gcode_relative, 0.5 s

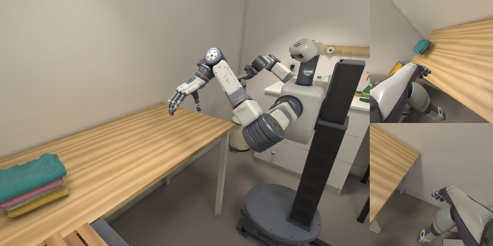R 420 -71 931, 2 10 -99, 98 -18 1, 96, tips 15 -12 123, 21 106 124, 4 106 125, -13 107 121, -28 103 103. L 368 547 1013, 3 4 -100, -57 -82 -5, 96, tips 15 12 123, 21 -106 124, 4 -107 125, -12 -107 122, -28 -105 102. Base. Camera -109 1161 1315, 56 -72 -42, -79 -62 1

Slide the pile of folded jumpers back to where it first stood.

M2
